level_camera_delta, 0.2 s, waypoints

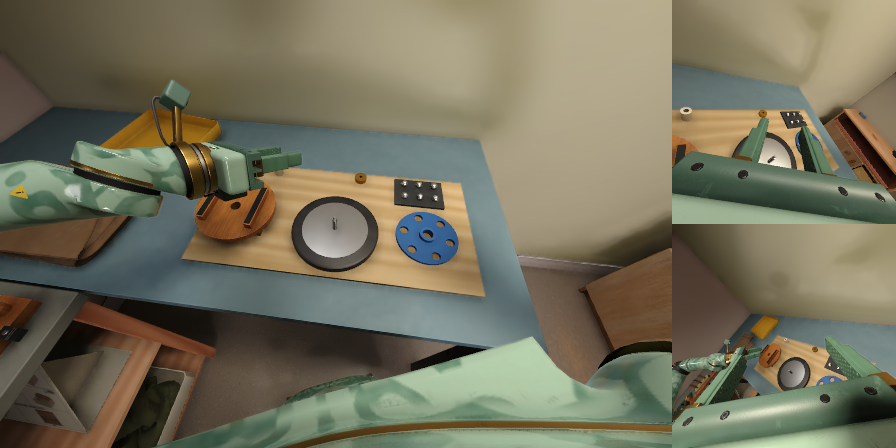R 279 38 248, -66 38 65, 75 32 57, 110. L -85 263 315, 68 37 63, 73 -30 -61, 43. Camera 500, 0 82 57, 100 0 0

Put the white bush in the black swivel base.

R500500500500500500500 L468553583483486525500
